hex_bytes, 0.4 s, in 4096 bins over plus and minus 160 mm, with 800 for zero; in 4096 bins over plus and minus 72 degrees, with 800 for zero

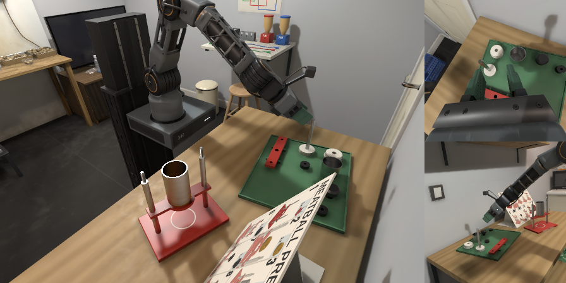R 255 362 632, 76 65 -3, -3 -1 -100, 42. Base. Camera 545, -2 58 81, 100 4 0

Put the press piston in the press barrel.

89C6538EE85C8097C18CB800800800
